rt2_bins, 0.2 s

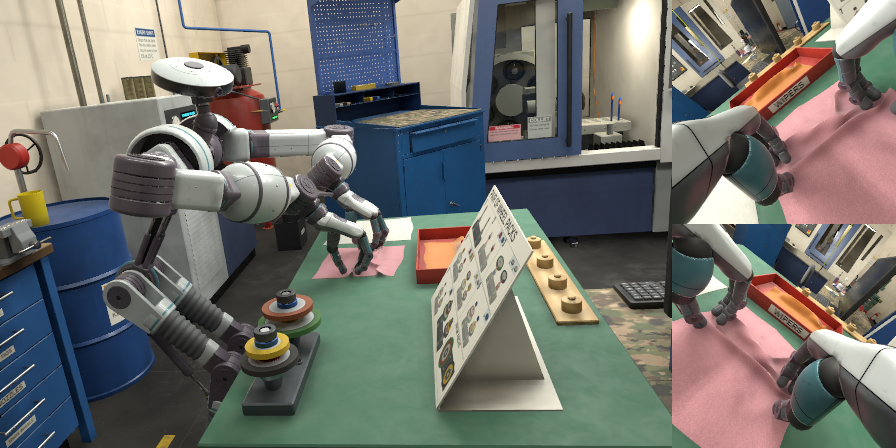R 569 -295 20, 0 1 -100, 100 5 0, 19, tips 21 38 153, 30 77 154, 6 78 154. L 612 -116 19, 1 -1 -100, -96 29 -1, 17, tips 22 -42 151, 30 -77 153, 6 -83 153. Base. Camera 668 -1687 546, -9 96 -28, 99 6 -11

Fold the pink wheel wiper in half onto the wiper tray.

0 128 128 128 128 128 128 243 128 133 127 128 125 127 128 125 127 128 128 128 128 128 128 219 128 126 128 128 129 128 128 128 128 128 128 128
